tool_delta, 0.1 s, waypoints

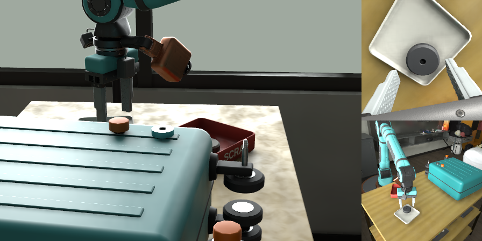R -134 410 1149, 0 100 0, 57 0 82, 67. Camera 463, 0 35 94, 100 0 0

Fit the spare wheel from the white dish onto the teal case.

R503501506500501499493
